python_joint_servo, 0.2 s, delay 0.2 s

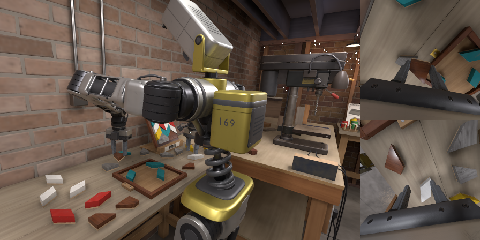R joints 86 77 -114 136 -112 71 -16, 276 -273 67, 0 1 -100, 98 -20 0, 51. L joints 96 11 -119 76 -76 65 -4, 492 46 85, 0 0 -100, -90 -44 0, 49. Torso joints 476. Base. Camera -266 553 439, 60 -78 -20, -79 -62 4
right.servo_j([1.494, 1.337, -1.991, 2.368, -1.948, 1.238, -0.273])
right.gripper.move(0.051)
left.servo_j([1.680, 0.198, -2.082, 1.327, -1.326, 1.130, -0.068])
left.gripper.move(0.049)
torso.move(0.476)
base.move(0.000, 0.000, 0.000)

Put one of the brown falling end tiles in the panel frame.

right.servo_j([1.481, 1.473, -1.982, 2.315, -1.929, 1.214, -0.313])
left.servo_j([1.710, 0.020, -2.124, 1.353, -1.283, 1.077, 0.739])
left.gripper.move(0.044)
